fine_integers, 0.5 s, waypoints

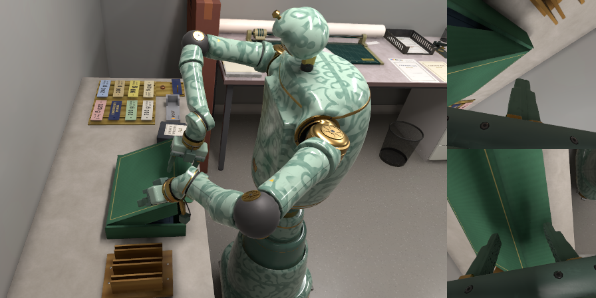R 409 30 993, 27 1 -96, -96 1 -27, 65. L 526 176 1000, 68 -29 -67, 69 56 46, 0. Base. Camera 436 915 1823, -14 -76 -63, -99 11 9
40912,3002,99258,-20676,20788,-2761,6490,52553,17631,99991,11740,19875,1383,0,0,0,0

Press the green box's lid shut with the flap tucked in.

40918,2988,99261,-20672,20786,-2748,6490,65312,10423,94103,18631,20063,2564,0,-1,-2,0
